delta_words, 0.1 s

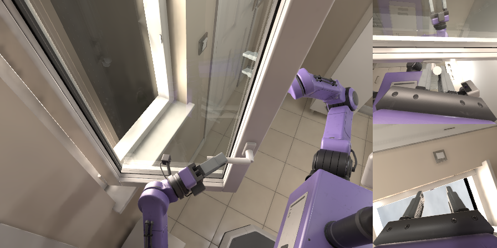R 215 551 653, -57 26 78, 11 96 -24, 56. L 90 586 284, 86 -12 49, -3 -98 -20, 21. Camera 1901, -1 82 57, 100 1 0

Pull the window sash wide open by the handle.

R near 1 tipaway 0 L left 14 up 3 near 62 tipaway 1 cw 8 close 21
